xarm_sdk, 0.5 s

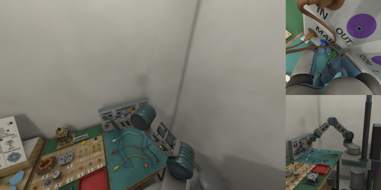R 697 94 80, 71 2 -71, 2 -100 0, 23, tips 0 -23 156, -23 0 94, 0 19 157, 17 0 122. Base. Camera 22 125 761, 79 -35 -51, -41 -91 0
arm.set_servo_cartesian([697.2, 93.5, 79.7, -179.7, -44.9, 0.9])
arm.set_gripper_position(122)
arm.move_thumb(0.0, -23.4, 155.8)
arm.move_index(-22.8, 0.0, 93.8)
arm.move_middle(0.0, 18.6, 156.7)
arm.move_ring(17.2, 0.0, 122.1)
base.move(0.0, 0.0, 0.0)

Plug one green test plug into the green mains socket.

arm.set_servo_cartesian([696.6, 96.5, 79.3, -179.7, -44.9, 1.1])
arm.set_gripper_position(107)
arm.move_thumb(0.0, -20.3, 157.7)
arm.move_index(-23.7, 0.0, 98.5)
arm.move_middle(0.0, 18.4, 156.7)
arm.move_ring(24.2, 0.0, 108.2)
